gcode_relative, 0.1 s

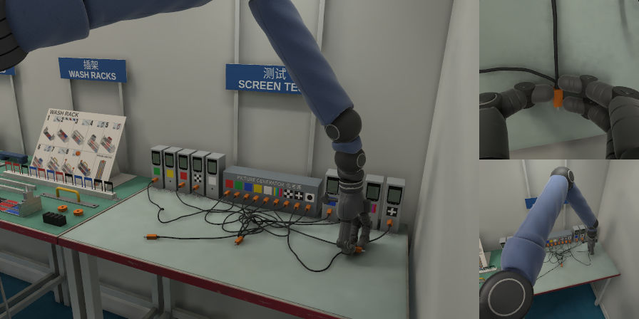R 250 -1019 8, -4 -13 -99, 70 -71 7, 7, tips 0 -17 158, 15 8 160, -15 16 159. Base. Camera -600 -590 543, 95 -12 -30, -12 -99 2

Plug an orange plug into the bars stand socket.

G91 G1 X-5.1 Y-5.1 Z-0.6 A0.1 B-0.1 C-0.4 S0.0
M100 (thumb) 0.0 -1.2 0.7
M100 (index) 0.0 1.0 0.9
M100 (middle) 0.0 1.0 0.4
